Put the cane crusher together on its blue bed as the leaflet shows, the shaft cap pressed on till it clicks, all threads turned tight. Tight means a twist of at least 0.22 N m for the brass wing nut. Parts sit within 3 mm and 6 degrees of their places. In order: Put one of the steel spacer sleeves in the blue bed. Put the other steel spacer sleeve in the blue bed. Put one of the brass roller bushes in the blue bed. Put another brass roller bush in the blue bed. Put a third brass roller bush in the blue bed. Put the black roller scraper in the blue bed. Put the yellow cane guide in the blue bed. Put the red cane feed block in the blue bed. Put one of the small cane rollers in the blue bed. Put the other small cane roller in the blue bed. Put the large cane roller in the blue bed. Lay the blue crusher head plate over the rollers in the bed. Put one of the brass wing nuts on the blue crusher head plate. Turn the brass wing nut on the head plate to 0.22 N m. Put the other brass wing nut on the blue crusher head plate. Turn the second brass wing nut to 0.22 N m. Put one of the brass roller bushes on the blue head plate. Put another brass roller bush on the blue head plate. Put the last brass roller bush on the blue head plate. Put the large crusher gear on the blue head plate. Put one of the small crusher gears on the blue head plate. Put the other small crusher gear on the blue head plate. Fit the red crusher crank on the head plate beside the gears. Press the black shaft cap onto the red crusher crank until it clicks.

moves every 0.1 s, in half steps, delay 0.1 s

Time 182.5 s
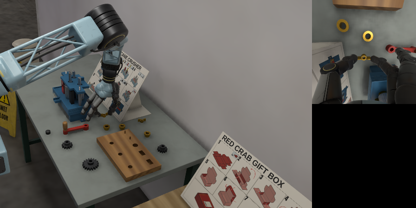C532 R456731592491599495414490449036t500469675i530595676m500529677r470599675e466594504

R493384505500496500500
R487384511499494502500
R475390520499490502500
R465396531497486501500
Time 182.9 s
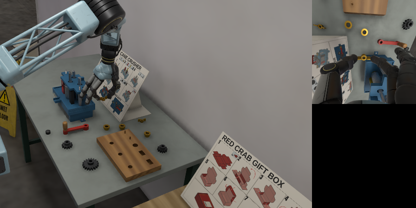C532 R454708594491599495416490447036t500469675i530595676m500529677r470599675e463580498

R450404541498482499500
R440414551500478500500e466480525
R430432557500472500500e466496536
R424446563500470500500
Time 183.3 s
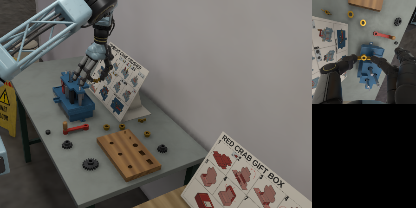C532 R443688603492600494424490436036t500469675i530595676m500529677r470599675e457572500

R416462570500468500500
R411476574500466500500
R411492574500464500500
R411504574500466500500
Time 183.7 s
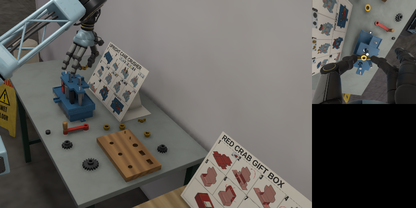C532 R426681617494599492441490420036t500469675i530595676m500529677r470599675e447574512

R409516573500466500500
R413526571501466498500
R420538566501470498500e443562562
R433546555503474499500e450558553
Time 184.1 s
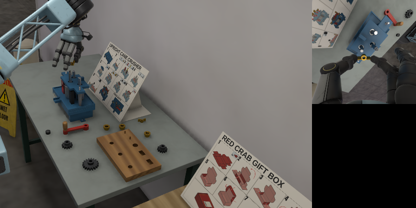C532 R408685631496599490463489408036t500469675i530595676m500529677r470599675e434584527

R454548538502482501500e462550540
R474540522503490499500e478532524
R489528508503496499500
R497514501
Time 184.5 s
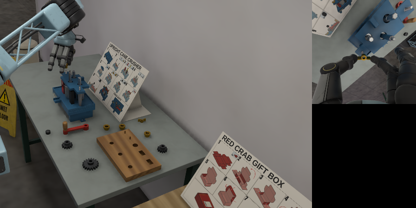C532 R400694639497599490474489404036t500469675i530595676m500529677r470599675e426595536

hold
hold
R500498500
hold
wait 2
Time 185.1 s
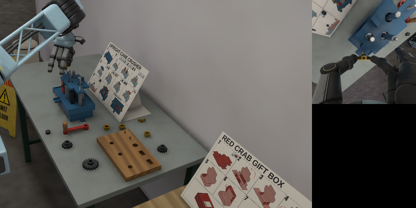C532 R399695639497600491474490404036t500469675i530595676m500529677r470599675e426596536

R499498502
hold
R498500499
hold
hold
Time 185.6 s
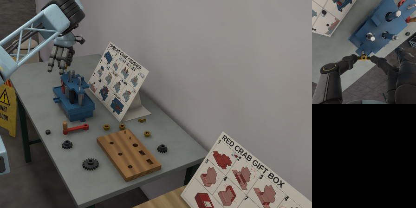C532 R399695639497600491474490404036t500469675i530595676m500529677r470599675e426596536

R504500500
R505504498
R505506498
R503506499
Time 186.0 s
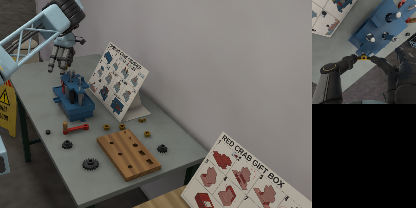C532 R400696639497600491474490404036t500469675i530595676m500529677r470599675e426596536

R500504500
R501504498
R501504498
R501504498
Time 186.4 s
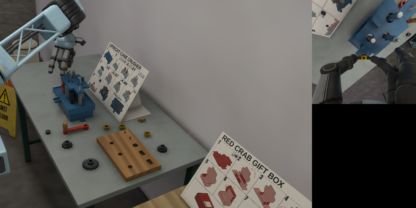C532 R400697639497600491474490404036t500469675i530595676m500529677r470599675e426596536

R498506499
R498508499
R500510500
R501510498
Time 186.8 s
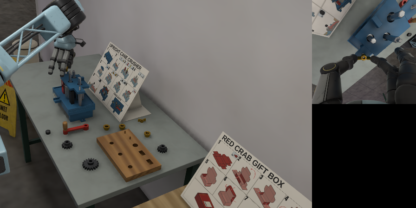C532 R400699639497600491474490404036t500469675i530595676m500529677r470599675e426597536

R501510498
R501508498
hold
R500502500
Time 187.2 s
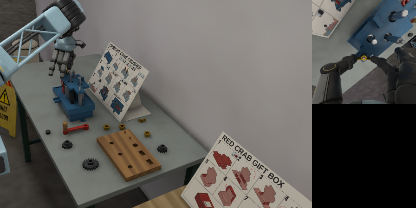C532 R400700639497600491474490404036t500469675i530595676m500529677r470599675e426598537

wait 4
R501500498
hold
hold
R501500498500508500500
R502500496500522500500
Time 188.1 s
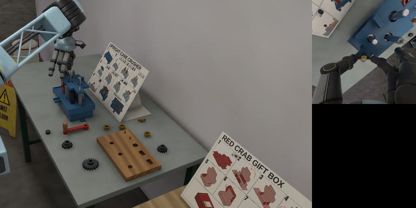C532 R400701639497600491474490404036t500469675i530595676m500529677r470599675e426598537

R502500496500532500500
R502500496497536501500
R502502496497538501500
R502502496500538500500
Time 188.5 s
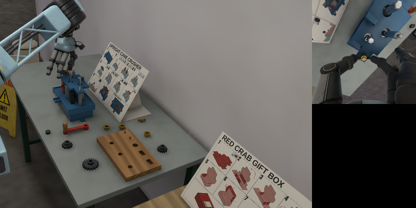C532 R400701639495600491456490411036t500469675i530595676m500529677r470599675e426597536

R502500496500538500500
R502500496500538500500
R502502496500538500500
R502502496500538500500
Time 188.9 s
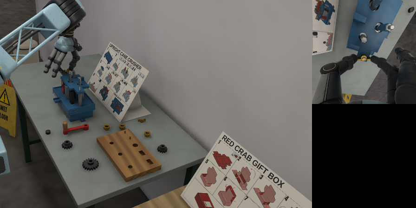C532 R400701638493600493434490426036t500469675i530595676m500529677r470599675e426595536

R502500496499538502500
R502502496499538502500
R502502496500530500500
hold
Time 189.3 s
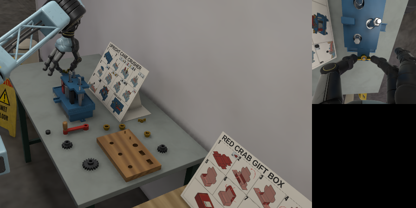C532 R400701638492600495416490446036t500469675i530595676m500529677r470599675e426592535

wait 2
R501500498t500507498m500489497
Rt500499500m500499500
R502500496m500501500
Rt500499500
